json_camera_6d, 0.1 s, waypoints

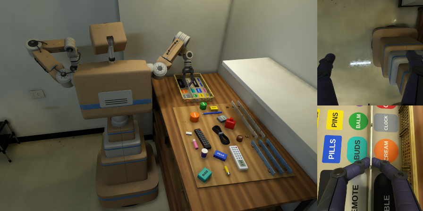R 236 -160 1618, 2 100 5, -99 3 -12, 0, tips 0 -6 146, 0 7 146. L -590 -176 1529, -1 80 60, 98 -10 15, 126, tips 0 75 146, 0 -74 147. Base. Camera 882, 1 -80 -60
{"right": {"position": [0.236, -0.160, 1.618], "rotation": [0.119, 0.047, -0.992, -0.993, 0.027, -0.118], "gripper": 0.000, "thumb": [0.000, -0.006, 0.146], "index": [0.000, 0.007, 0.146]}, "left": {"position": [-0.590, -0.176, 1.529], "rotation": [-0.182, -0.592, 0.785, 0.983, -0.103, 0.150], "gripper": 0.126, "thumb": [0.000, 0.075, 0.146], "index": [0.000, -0.074, 0.147]}, "base": [0.000, 0.000, 0.000]}

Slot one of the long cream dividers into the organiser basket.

{"right": {"position": [0.235, -0.155, 1.622], "rotation": [0.119, 0.047, -0.992, -0.993, 0.027, -0.118], "gripper": 0.000, "thumb": [0.000, 0.017, 0.132], "index": [0.000, -0.027, 0.123]}, "left": {"position": [-0.590, -0.176, 1.529], "rotation": [-0.182, -0.593, 0.785, 0.983, -0.104, 0.149], "gripper": 0.126, "thumb": [0.000, 0.075, 0.146], "index": [0.000, -0.074, 0.147]}, "base": [0.000, 0.000, 0.000]}
